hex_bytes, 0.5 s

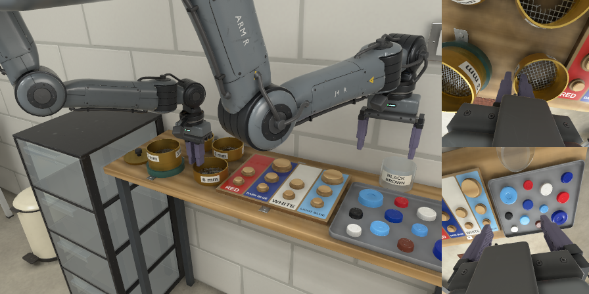R 346 368 688, 0 100 0, 85 0 -53, 94. L -103 493 906, 0 100 0, 85 0 -53, 17. Base. Camera 541, -3 45 89, 100 6 0

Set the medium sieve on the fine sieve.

8008008008008008000008047F88B5800800800FFF800800800
